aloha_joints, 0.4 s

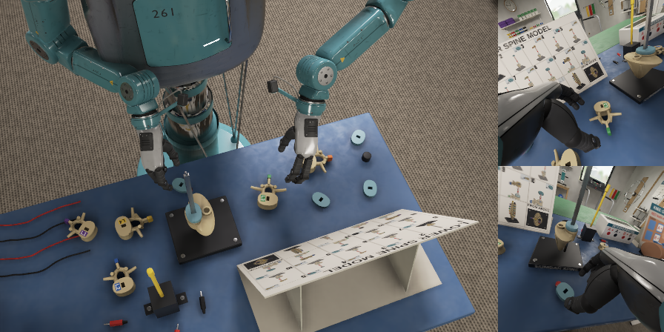R joints -18 13 -33 127 -29 -70 73, 317 -111 57, 17 30 -94, 87 -49 0, 33, tips 15 14 124, 15 80 125, 6 44 74. L joints 43 56 -79 122 16 -48 85, 390 148 91, -2 -34 -94, -100 8 0, 68, tips 15 -5 125, 24 -88 125, 6 -88 125. Torso joints 392. Base. Camera 921 -142 1151, -45 17 -87, 32 95 1
[0.743, 0.983, -1.375, 2.128, 0.272, -0.842, 1.489, 0.71, 0.015, -0.005, 0.125, 0.024, -0.088, 0.125, 0.006, -0.088, 0.125, -0.307, 0.219, -0.580, 2.211, -0.498, -1.219, 1.270, 0.34, 0.015, 0.014, 0.124, 0.015, 0.080, 0.125, 0.006, 0.044, 0.074, 0.392, 0.000, 0.000, 0.000]

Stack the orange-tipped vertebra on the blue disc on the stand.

[0.644, 1.173, -1.367, 2.075, 0.235, -0.576, 1.468, 0.71, 0.015, -0.005, 0.125, 0.024, -0.089, 0.125, 0.006, -0.089, 0.125, -0.306, 0.219, -0.579, 2.210, -0.499, -1.219, 1.270, 0.34, 0.015, 0.013, 0.124, 0.015, 0.080, 0.125, 0.007, 0.044, 0.075, 0.392, 0.000, 0.000, 0.000]
